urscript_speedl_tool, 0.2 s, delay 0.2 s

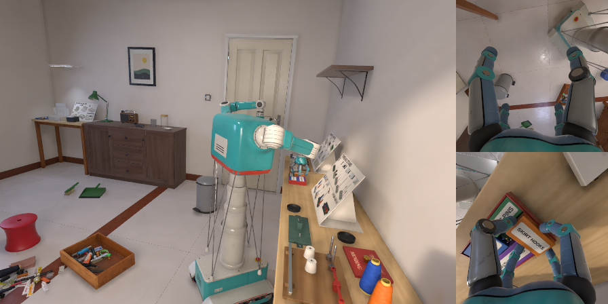R 537 554 1627, 0 100 1, 97 0 -23, 70, tips 0 -40 123, 25 0 123, 0 42 123, -28 0 123. L 259 317 1895, 0 100 0, 39 0 -92, 126, tips 0 73 123, 73 0 123, 0 -73 123, -73 0 123. Base. Camera 1373, 1 25 97, 100 -5 0

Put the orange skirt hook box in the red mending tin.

speedl(in_tool([0.000, 0.000, 0.000, 0.00, 0.00, 0.00]), a=5) # right
rq_move(59) # right
set_thumb([0.000, -0.088, -0.001]) # right
set_index([0.050, 0.000, 0.000]) # right
set_middle([0.000, 0.078, -0.001]) # right
set_ring([-0.061, 0.000, 0.003]) # right
speedl(in_tool([0.000, 0.000, 0.000, 0.00, 0.00, 0.00]), a=5) # left
rq_move(0) # left
set_thumb([0.000, 0.000, 0.000]) # left
set_index([0.000, 0.000, 0.000]) # left
set_middle([0.000, 0.000, 0.000]) # left
set_ring([0.000, 0.000, 0.000]) # left
set_base([0.000, 0.000, 0.00])
